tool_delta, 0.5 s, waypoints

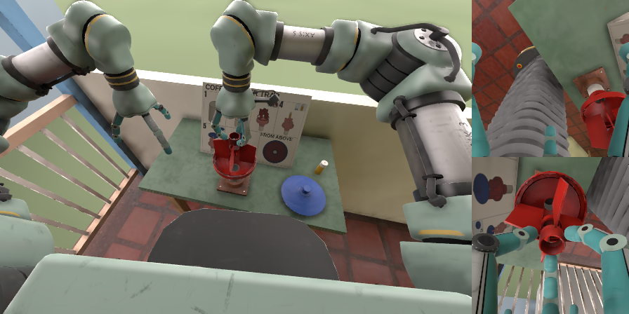R -3 334 334, -3 100 -2, -46 -3 -89, 38, tips 0 -26 145, 24 15 146, -23 14 146. L -245 337 339, -1 100 -5, 25 5 97, 142, tips 0 90 142, 78 -45 142, -78 -45 142. Base. Camera 1395, 0 79 61, 100 0 0

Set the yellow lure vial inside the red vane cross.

R563441470501501500504t500497501i502501501m498501500 L500500500500500500500t500501499i501500500m500500500 B501500500
